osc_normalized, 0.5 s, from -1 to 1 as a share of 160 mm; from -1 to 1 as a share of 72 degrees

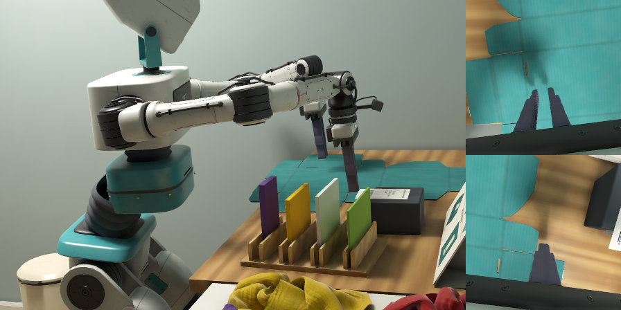R 565 -47 48, 9 -1 -100, -12 -99 0, 0. L 481 289 56, 9 -1 -100, -10 -100 0, 21. Base. Camera 559 -1783 552, -16 96 -23, 99 14 -8

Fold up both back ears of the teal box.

[0.000, 0.000, 0.000, 0.000, 0.000, 0.000, 1.00, 0.508, 0.480, -0.024, -0.002, 0.008, -0.012, 1.00, 0.000, 0.000, 0.000]
